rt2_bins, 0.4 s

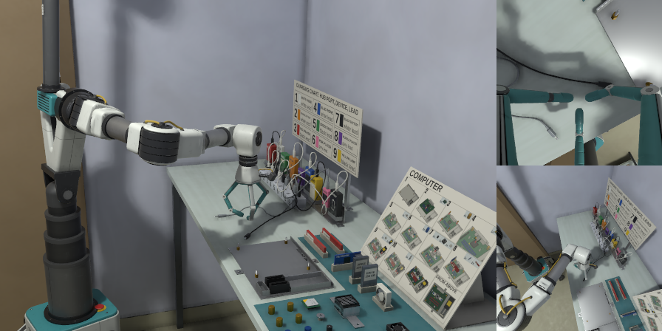R 435 -511 26, 0 0 -100, -100 -10 0, 24, tips 0 -18 168, 16 9 168, -16 9 168. Base. Camera -624 -1906 796, 58 76 -31, 80 -60 1

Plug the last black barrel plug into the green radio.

0 122 115 122 128 128 125 220 128 128 128 128 128 128 128 128 128 128 128 128
